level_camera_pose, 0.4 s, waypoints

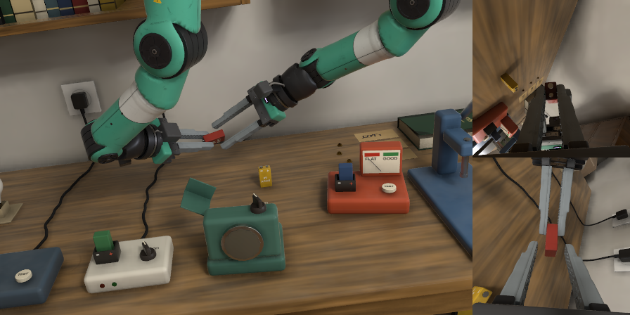R -76 394 931, -83 53 15, -31 -68 67, 40. L -115 399 917, 63 38 68, -31 -67 67, 16. Base. Camera 522, -5 44 90, 99 12 0
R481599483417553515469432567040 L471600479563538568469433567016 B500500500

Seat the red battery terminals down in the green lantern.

R481599483417553515469432567000 L471600479563538568469432567000
